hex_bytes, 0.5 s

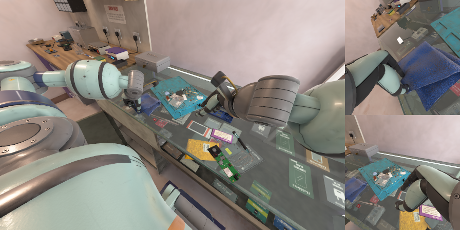R 98 272 289, -49 83 26, 48 1 88, 20, tips 15 22 125, 15 72 126, 6 43 74, -10 41 66. L -188 398 428, 0 100 -1, 70 0 -72, 12, tips 15 -28 123, 16 -65 124, 6 -44 73, -10 -40 65. Camera 415, -1 72 69, 100 1 0

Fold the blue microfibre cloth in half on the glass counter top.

800800800800800800CAC8008008008008008008008008008008008007FD7FD821800800800FFF7FF7F87F97FA80B8048028007CB8007FF7CE
